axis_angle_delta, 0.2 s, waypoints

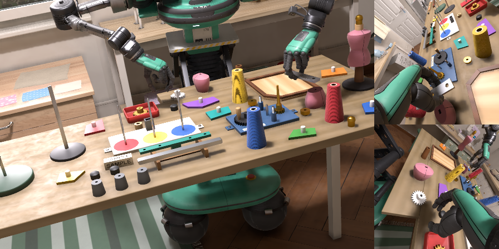R 357 -189 66, 0 0 -100, 17 99 0, 33, tips 15 23 124, 23 71 125, 6 71 126, -10 40 66, -22 39 59. L 558 238 108, 0 0 -100, -50 86 0, 20, tips 14 -28 124, 22 -63 125, 7 -64 125, -10 -43 56, -22 -41 51. Camera 2001 -187 671, -91 4 -42, 11 98 -14

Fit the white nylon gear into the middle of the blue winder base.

right position: -2.8 3.5 -0.1; rotation: 0.06 0.10 0.99 2.9; gripper: 3.3; thumb: 0.0 0.0 0.0; index: 0.0 0.1 0.0; middle: 0.0 0.0 0.0; ring: 0.0 0.0 0.0; little: 0.0 0.1 0.0
left position: 0.0 0.0 0.0; gripper: 0.6; thumb: 0.3 -2.6 -0.9; index: -0.1 1.4 -0.5; middle: -0.1 1.2 -0.5; ring: 0.0 0.1 0.0; little: 0.0 0.0 0.0
